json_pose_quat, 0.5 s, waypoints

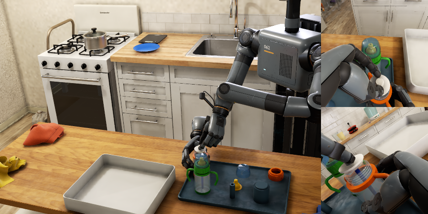R 655 86 62, 16 89 -42, 98 -17 0, 54, tips 17 11 124, 27 80 125, 6 82 124, -15 77 121. L 648 100 152, 41 -33 -85, -47 -87 12, 8, tips 16 -29 124, 25 -61 125, 6 -44 67, -13 -42 60. Base. Camera 1520 1247 1021, -47 -77 -43, -84 54 -7
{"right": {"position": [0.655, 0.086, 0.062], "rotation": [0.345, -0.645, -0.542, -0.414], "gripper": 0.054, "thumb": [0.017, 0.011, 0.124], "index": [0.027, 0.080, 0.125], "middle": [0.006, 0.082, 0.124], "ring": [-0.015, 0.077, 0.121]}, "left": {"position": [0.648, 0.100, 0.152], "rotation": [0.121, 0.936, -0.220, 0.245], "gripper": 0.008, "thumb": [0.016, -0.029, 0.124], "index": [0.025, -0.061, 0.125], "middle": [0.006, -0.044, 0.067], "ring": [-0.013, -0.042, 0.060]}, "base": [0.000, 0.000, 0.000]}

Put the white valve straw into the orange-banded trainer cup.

{"right": {"position": [0.650, 0.087, 0.062], "gripper": 0.039, "thumb": [0.018, 0.023, 0.122], "index": [0.026, 0.073, 0.124], "middle": [0.006, 0.077, 0.124], "ring": [-0.015, 0.075, 0.121]}, "left": {"position": [0.614, 0.173, 0.183], "rotation": [0.112, 0.944, -0.187, 0.246], "gripper": 0.024, "thumb": [0.016, -0.019, 0.124], "index": [0.026, -0.073, 0.125], "middle": [0.006, -0.044, 0.073], "ring": [-0.013, -0.040, 0.066]}}
